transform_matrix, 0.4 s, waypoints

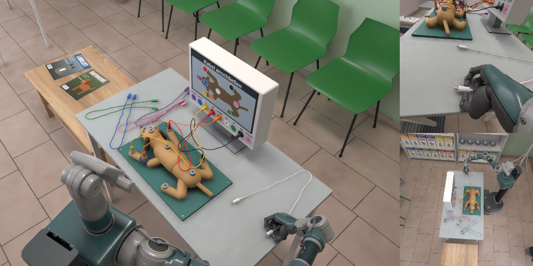R 445 -393 -5, -37 30 -88, 65 76 -1, 1, tips 18 35 106, 23 57 107, 6 44 66, -10 40 59, -21 40 53. Base. Camera -203 -468 1209, 58 34 -74, 51 -86 0
matrix: -0.666 0.648 -0.369 0.445 0.573 0.761 0.303 -0.393 0.477 -0.010 -0.879 -0.005; gripper: 0.001; thumb: 0.018 0.035 0.106; index: 0.023 0.057 0.107; middle: 0.006 0.044 0.066; ring: -0.010 0.040 0.059; little: -0.021 0.040 0.053
base: 0.000 0.000 0.000

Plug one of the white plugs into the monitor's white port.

matrix: -0.679 0.641 -0.357 0.447 0.566 0.767 0.302 -0.392 0.467 0.003 -0.884 0.010; gripper: 0.000; thumb: 0.019 0.049 0.099; index: 0.021 0.043 0.100; middle: 0.006 0.045 0.062; ring: -0.011 0.042 0.056; little: -0.021 0.041 0.052
